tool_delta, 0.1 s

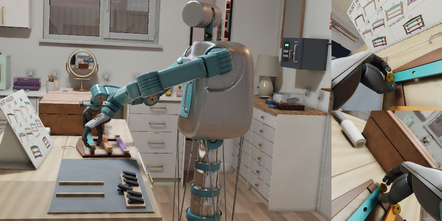R -368 468 2271, 0 100 0, -44 0 90, 33, tips 15 23 124, 24 71 125, 7 71 125. L -295 470 1961, -1 100 -1, 79 1 62, 35, tips 15 -22 125, 24 -71 125, 6 -72 125. Base. Camera 530, 1 15 99, 100 -5 0

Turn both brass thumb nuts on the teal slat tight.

R500500502500500500499t500500500i500500500m500500500 L500500500500500500501t500501500i500500500m500500500 B500500500
